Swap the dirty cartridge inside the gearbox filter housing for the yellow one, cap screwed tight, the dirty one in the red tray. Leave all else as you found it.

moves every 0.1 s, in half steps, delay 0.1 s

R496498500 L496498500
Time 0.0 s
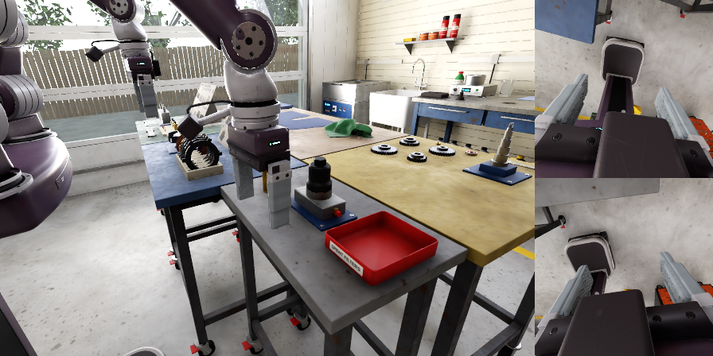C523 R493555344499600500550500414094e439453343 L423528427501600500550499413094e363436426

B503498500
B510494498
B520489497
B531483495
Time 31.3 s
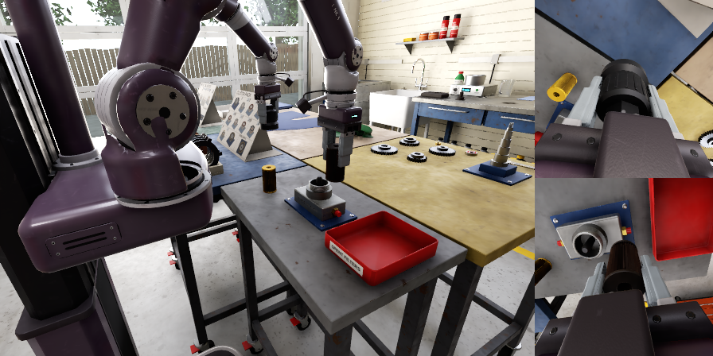C523 R539560402499600501543501410045e500454370 L501553505500600500565500576058e459459464

R530516397
R531524401
R529534410
R523546430
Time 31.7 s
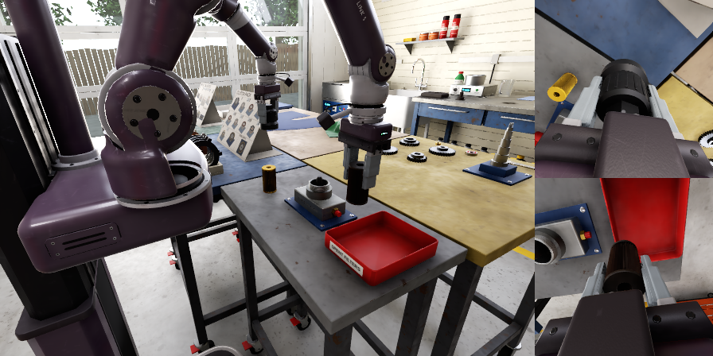C523 R546565381499600501544502410045e505455360 L501553505500600500565500576058e459459464

R513552455498500498500
R506544475
R501530490
R498514498
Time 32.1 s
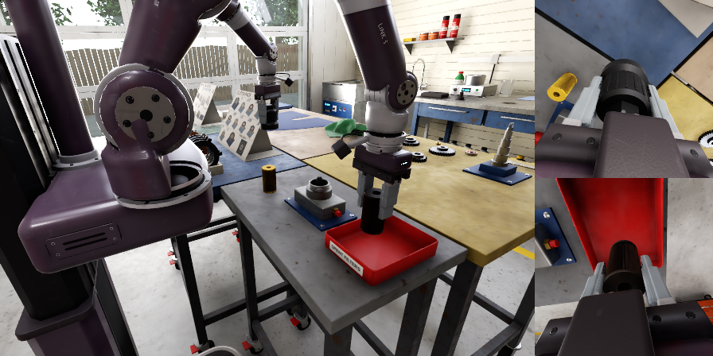C523 R550576370499600500543501410045e513461356 L501553505500600500565500576058e459459464

R498504498
hold
R498498498
hold
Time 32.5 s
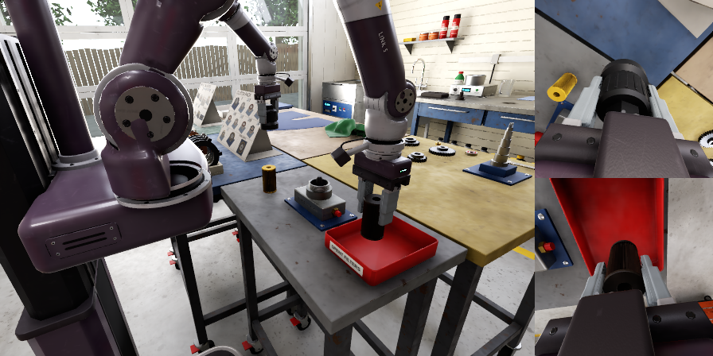C523 R550577370499600500543500410045e513462356 L501553505500600500565500576058e459459464

hold
R498498500
R498498502
hold
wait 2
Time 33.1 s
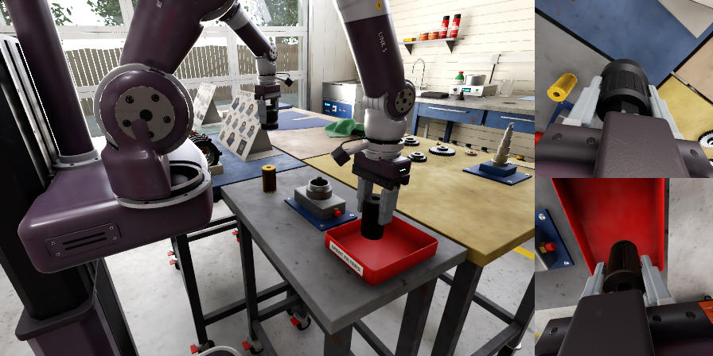C523 R550577370499600500543500410045e513462357 L501553505500600500565500576058e459459464

R498520498
R498542498
R498552498
R498550498
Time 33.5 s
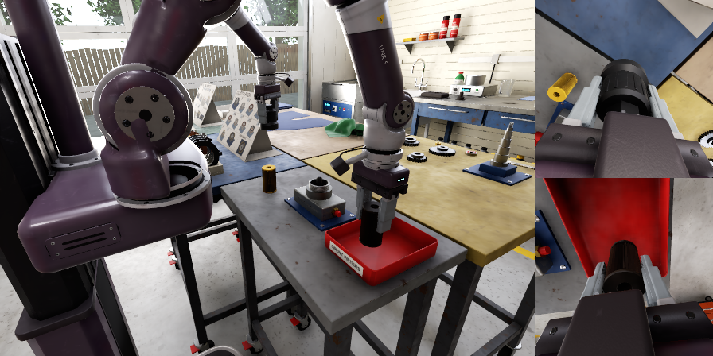C523 R549585370499600500543500410045e517467358 L501553505500600500565500576058e459459464

R498538498
R498522498
R498510498
hold
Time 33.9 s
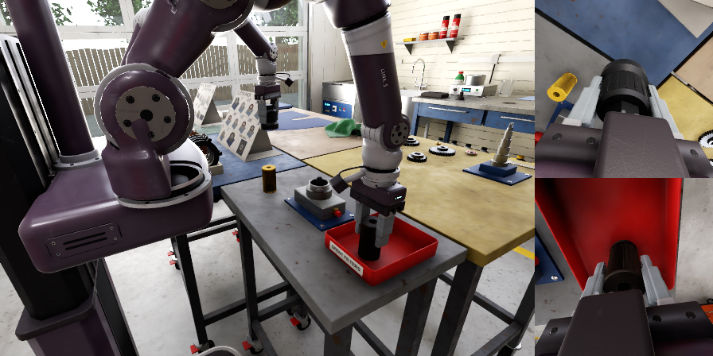C523 R549591370499600500543500410045e519471359 L501553505500600500565500576058e459459464

hold
hold
R498502498500500500529 L491498511
R498498498 L480498524
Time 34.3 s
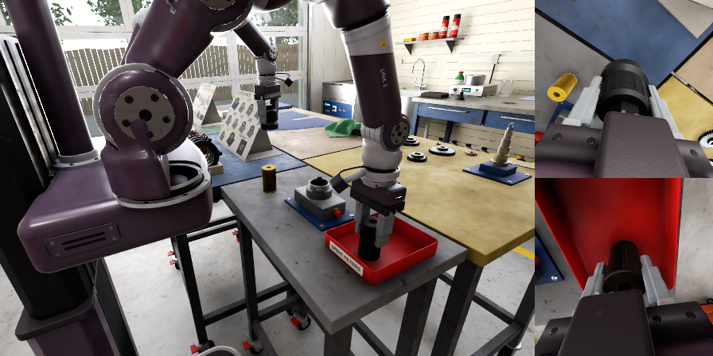C523 R549591370499600500543500410052e519471359 L501553506500600500565500576058e459460465

R498476500 L474498530
R498444500 L474498528
R494418502 L478498522
R491406511 L485496513
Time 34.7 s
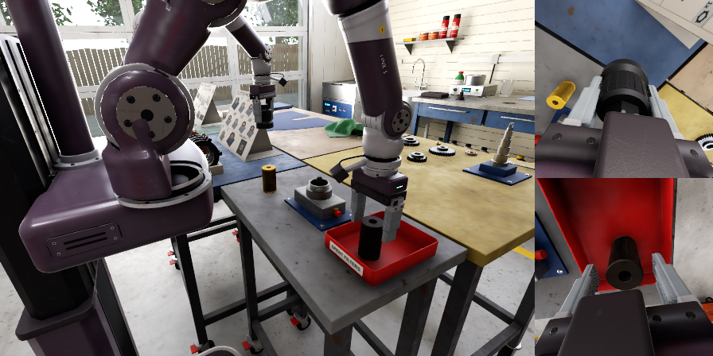C523 R549583370499600500543500410074e517467358 L496554512500600500565500576058e457460467

R477420536 L492496507
R460446561 L498498500
R450472582
R445492592
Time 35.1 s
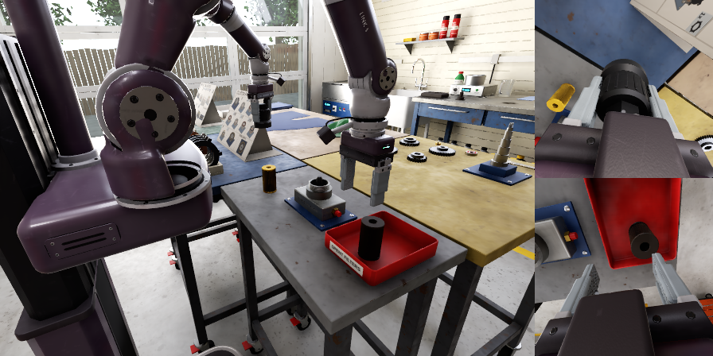C523 R542568383500600499543500410074e504455362 L495553513500600500565500576058e456460468

R443498595
R441500593
R441500593
R441500593
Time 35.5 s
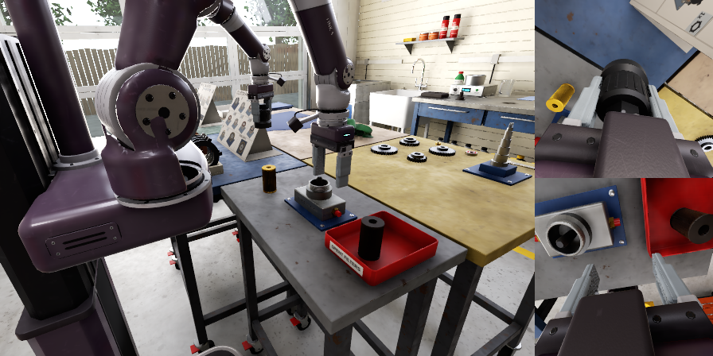C523 R531568400500600499543499410074e499456370 L495553513500600500565500576058e456460468

R441500595
R441500595
R441500595
R443500593
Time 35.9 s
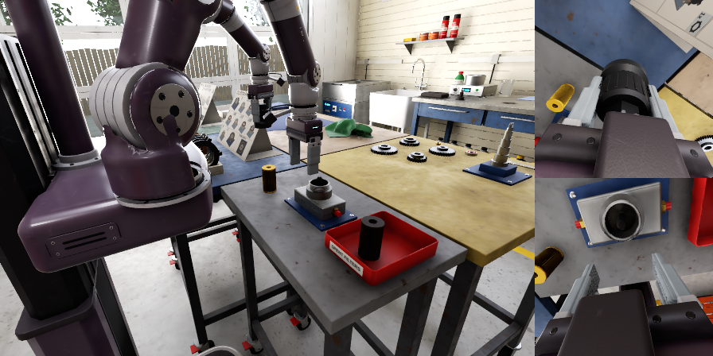C523 R519569421500600499543499410074e492458382 L495554513500600500565500576058e456460468

R441500593
R443500593
R443502595
R443504591
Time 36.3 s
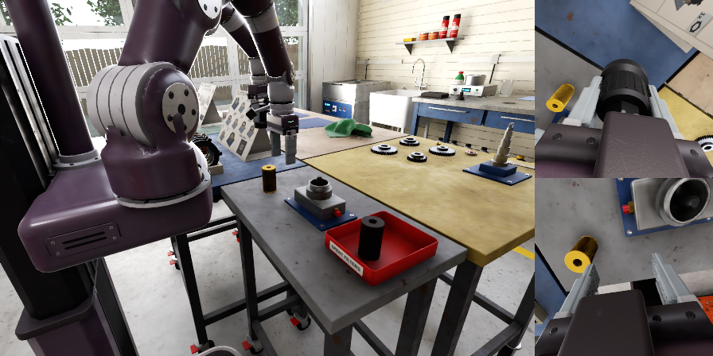C523 R506569441500600499543499410074e486464392 L495553513500600500565500576058e456460468

R451516576
R464530557
R478532532504500502500
R489528511
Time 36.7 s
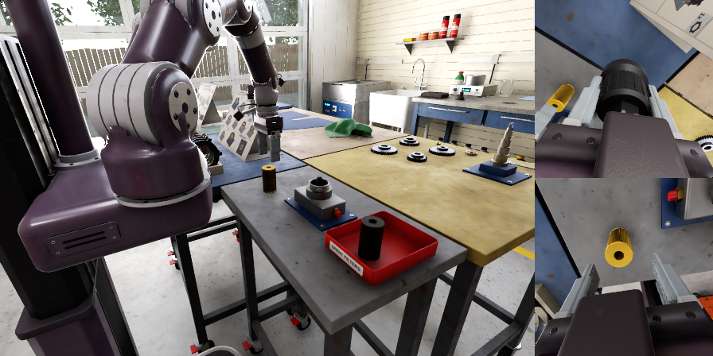C523 R497574456500600499544499410074e481473402 L495554513500600500565500576058e456460468

R496516500
hold
hold
hold
hold
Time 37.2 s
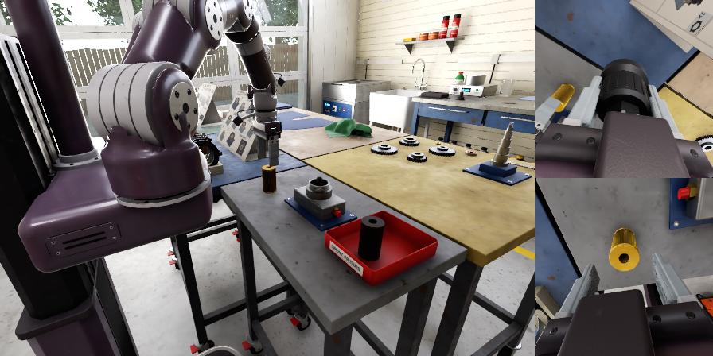C523 R496577457499600500543500410074e481475404 L495553513500600500565500576058e456460468

hold
R500498496
hold
R500498496
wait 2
R502520498
R502542498
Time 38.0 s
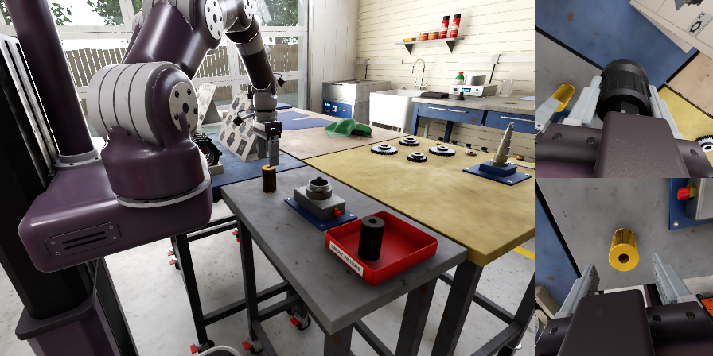C523 R496579457499600500543500410074e481477405 L495553513500600500565500576058e456460468

R502556498
R500556498
R500544498
R498528498
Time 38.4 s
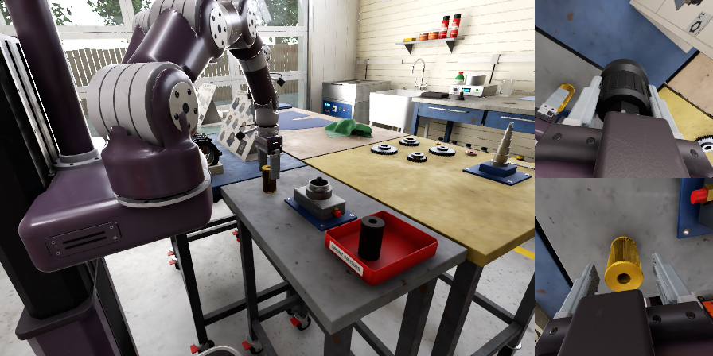C523 R497589457499600500543500410074e482483407 L495554513500600500565500576058e456460468

R498512496
hold
hold
hold
R500498498500500500460
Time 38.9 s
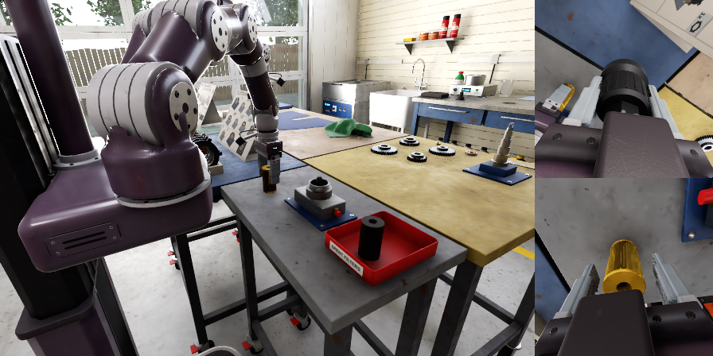C523 R497592457499600500543500410074e482486408 L495553513500600500565500576058e456460468

R500498498500500500460
R500498496500500500460
R500498496500500500490
R500484498500500500490
